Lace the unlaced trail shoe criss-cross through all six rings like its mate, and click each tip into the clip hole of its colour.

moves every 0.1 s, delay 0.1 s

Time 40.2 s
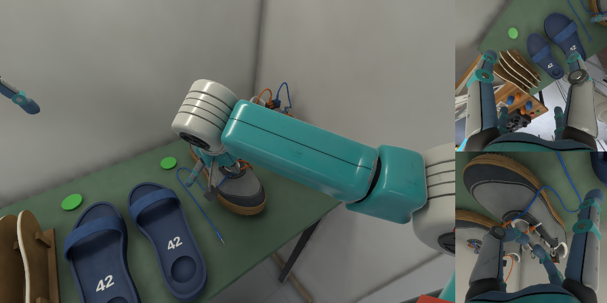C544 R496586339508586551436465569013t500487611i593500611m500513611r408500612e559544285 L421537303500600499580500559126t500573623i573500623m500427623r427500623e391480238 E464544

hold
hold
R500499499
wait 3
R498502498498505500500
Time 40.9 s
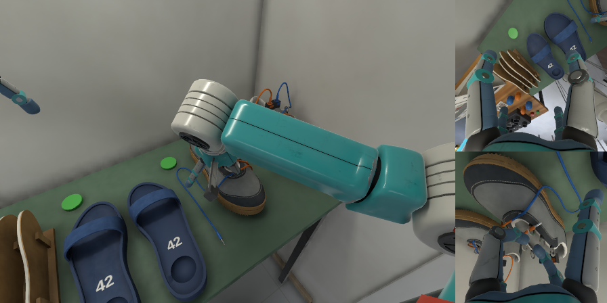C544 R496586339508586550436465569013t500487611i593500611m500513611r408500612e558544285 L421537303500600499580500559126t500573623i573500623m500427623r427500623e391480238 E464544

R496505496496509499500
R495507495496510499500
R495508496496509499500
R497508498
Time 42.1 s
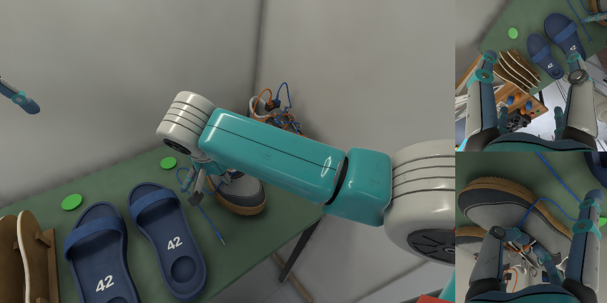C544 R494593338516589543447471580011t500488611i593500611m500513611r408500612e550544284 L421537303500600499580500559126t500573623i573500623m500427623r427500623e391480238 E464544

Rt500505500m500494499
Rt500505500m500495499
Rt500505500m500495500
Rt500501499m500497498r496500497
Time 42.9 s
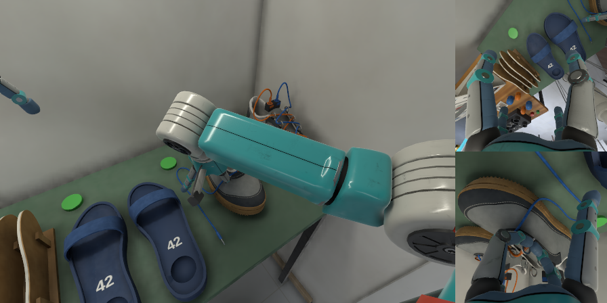C544 R494593338516589542448471580000t500494611i590500614m500506612r407500611e550544284 L421537303500600499580500559126t500573623i573500623m500427623r427500623e391480238 E464544

R495501498501507506500r505500504
Ri501500500
hold
hold
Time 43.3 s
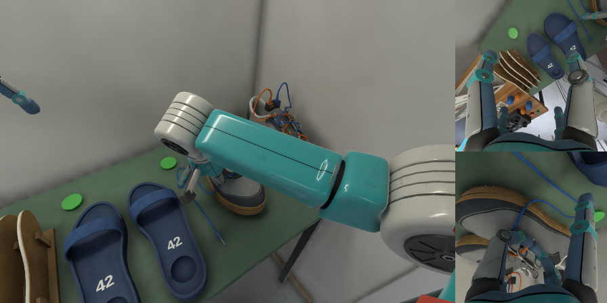C544 R492594338514590542457467584000t500495612i588500616m500506612r412500616e549544283 L421537303500600499580500559126t500573623i573500623m500427623r427500623e391480238 E464544

hold
hold
hold
R496499499500502500500
R492500499499504501500
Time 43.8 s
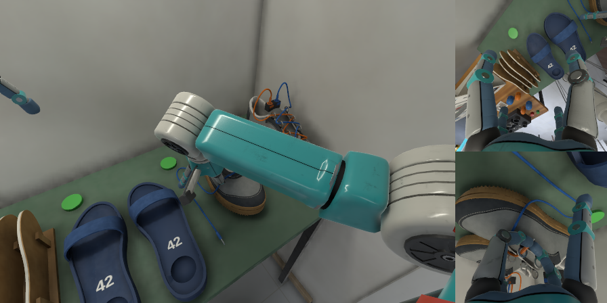C544 R492594338514590542457467584000t500495612i586500617m500506612r413500616e549544283 L421537303500600499580500559126t500573623i573500623m500427623r427500623e391480238 E464544

R490500499499504501500
R490499499500504502500
R491497498499500504500
R493492497499496505500
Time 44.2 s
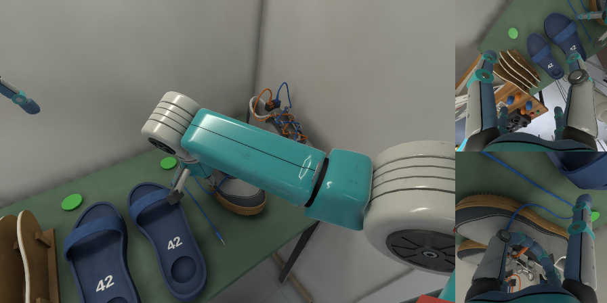C544 R487594338514591540463467587000t500495612i586500617m500506612r413500616e544543283 L421537303500600499580500559126t500573623i573500623m500427623r427500623e391480238 E464544

R496481498500495504500
R497469500501497504500t500503497m500494496r499500500
R497459502504497505500t500503498i503500498m500495497r498500499
R496452504506495507500i504500497r497500498
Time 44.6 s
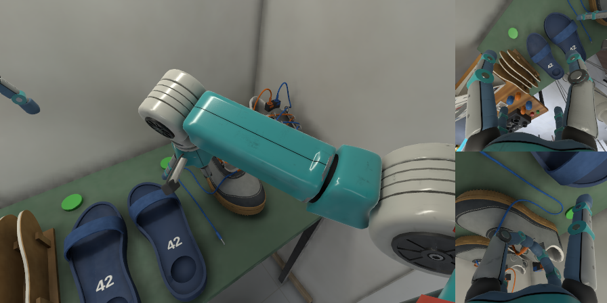C544 R485585337505591541460464584000t500495612i586500617m500506612r413500616e546543283 L421537303500600499580500559126t500573623i573500623m500427623r427500623e391480238 E464544

R495449506507494508500
R493448507507494508500e502498511
R492448508507495508500i503500498r498500499e499497514
R492449509507495508500
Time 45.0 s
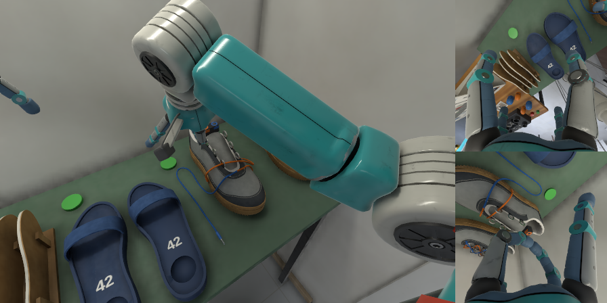C544 R481563341491586550458451577000t500495611i588500616m500505611r411500614e548543285 L421537303500600499580500559126t500573623i573500623m500427623r427500623e391480238 E464544

R491450509507494508500t500503498m500495497
R490449509507494508500t500503497i500500499m500494496r500500499
R490450509507495508500i499500501r501500500
R490450509507495508500t500504497i498500502m500494496
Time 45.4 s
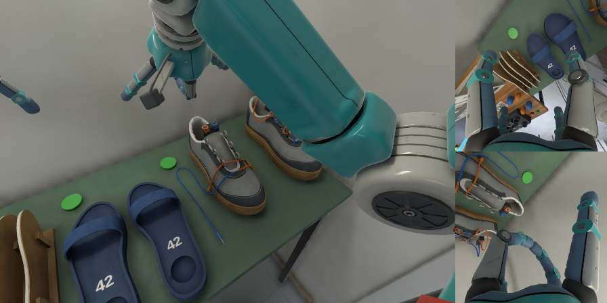C544 R477541345476579557459439568000t500496611i589500614m500505611r412500615e545541291 L421537303500600499580500559126t500573623i573500623m500427623r427500623e391480238 E464544

R489450508507494508500t500502499i496500503m500496498
R489451508507494508500i499500501m500497498r496500497
R490456507507495507500t500501498i501500499r495500496
R491461506506496506500m500497497
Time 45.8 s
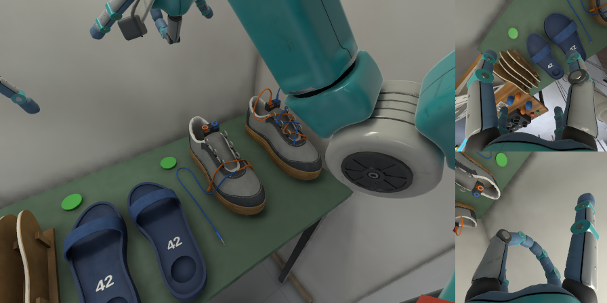C544 R472520349462569562462427557000t500495611i588500616m500505612r415500617e539536298 L421537303500600499580500559126t500573623i573500623m500427623r427500623e391480238 E464544

R492469504503498504500i502500498r495500496
R494476503501499502500
R497486501t500502499
hold
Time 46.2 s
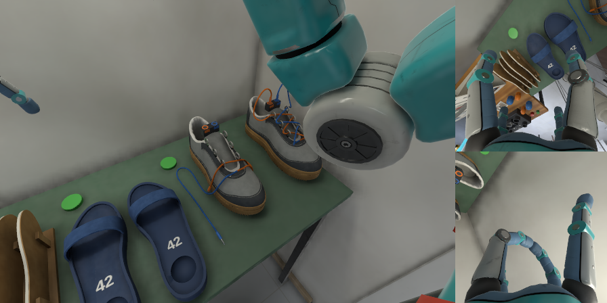C544 R468508351457564563464423553000t500495611i586500616m500505611r414500617e533531304 L421537303500600499580500559126t500573623i573500623m500427623r427500623e391480238 E464544

R501499499
Rm500498498
R501501499500500499500t500501499i504500497r496500497e503500502
R505512497499501496500t500499499m500501499e508504500
R510524494499502493500t500494500i509500493m500506500r492500493
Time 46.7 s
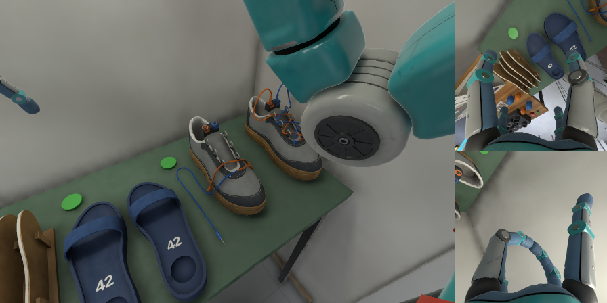C544 R468508351457565563463424553000t500495611i587500616m500505611r414500617e533531305 L421537303500600499580500559126t500573623i573500623m500427623r427500623e391480238 E464544

R514534492498502490500t500491501i507500494m500509501r493500495
R517540490497502487500t500493501i505500496
R518544490497502486500i504500496
R517544490498502487500m500502500r496500496
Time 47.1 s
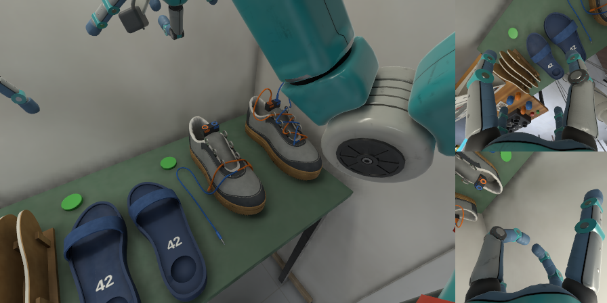C544 R474522348469572562454431557012t500487611i593500611m500512611r408500612e539535301 L421537303500600499580500559126t500573623i573500623m500427623r427500623e391480238 E464544

R516544491498503487500
R516544491497503487500i502500498
R516545491497502486500t500501500i502500498m500499500
R516545491497502486500i502500498r499500499
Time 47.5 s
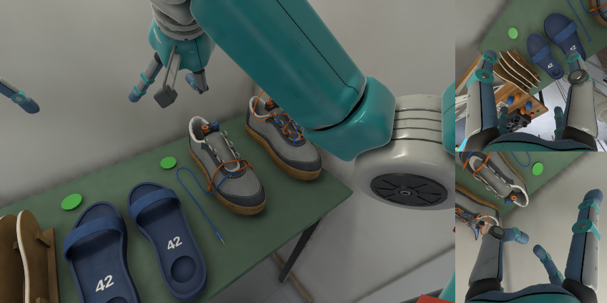C544 R481542344487578560444444561014t500486611i593500612m500514611r405500609e547539296 L421537303500600499580500559126t500573623i573500623m500427623r427500623e391480238 E464544

R515545491497503487500
R514546491497503487500i502500498
R513545492497502487500i502500498e506502494
R512543493498502489500i502500498e504502496
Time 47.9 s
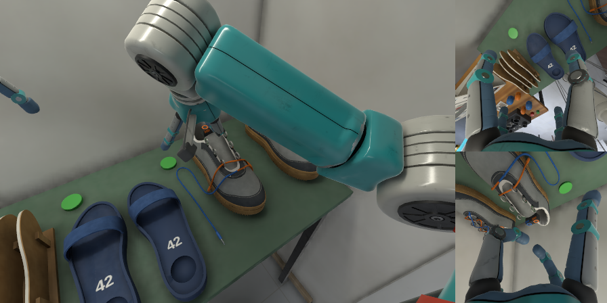C544 R488563341505582557436459565013t500487611i591500613m500513611r404500608e551542291 L421537303500600499580500559126t500573623i573500623m500427623r427500623e391480238 E464544

R510539495499502494500
R508534496
R505525497i504500497
R503519498
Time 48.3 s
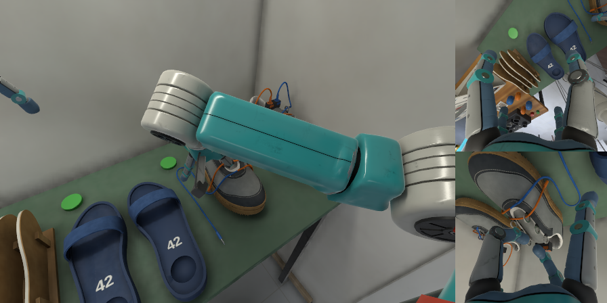C544 R493580339515582555434467567013t500487611i590500614m500513611r404500608e554543288 L421537303500600499580500559126t500573623i573500623m500427623r427500623e391480238 E464544

R501510499
R500502499i503500497
Ri503500497
Ri503500497
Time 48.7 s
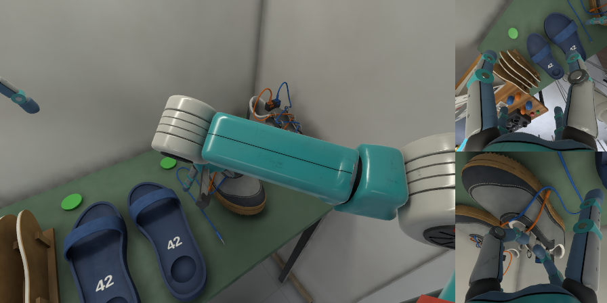C544 R494586338515582555434467567013t500487611i593500611m500513611r404500608e555544287 L421537303500600499580500559126t500573623i573500623m500427623r427500623e391480238 E464544

hold
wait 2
R499501499500503493500
R497504497501506486500
R495505496501507484500
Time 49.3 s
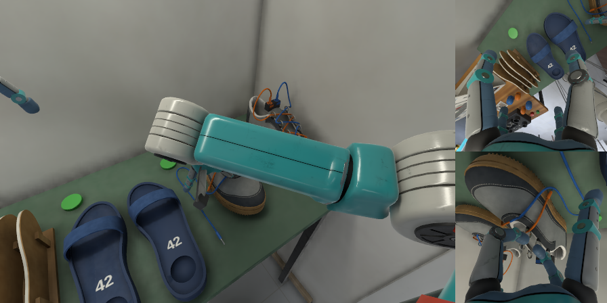C544 R493587338522580555434471569013t500487611i593500611m500513611r404500608e552543287 L421537303500600499580500559126t500573623i573500623m500427623r427500623e390480238 E464544

R496505497501507485500
R497505498502507485500
R498506498502506485500
R500508499501504491500
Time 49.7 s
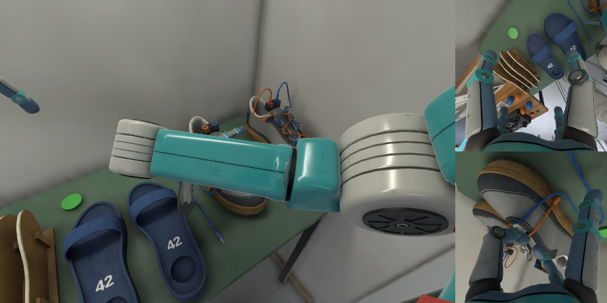C544 R492589337546571553436485575013t500487611i593500611m500513611r404500608e538539289 L421537303500600499580500559126t500573623i573500623m500427623r427500623e391480238 E464544

R502510500
R504508501
R503504502
R503502502
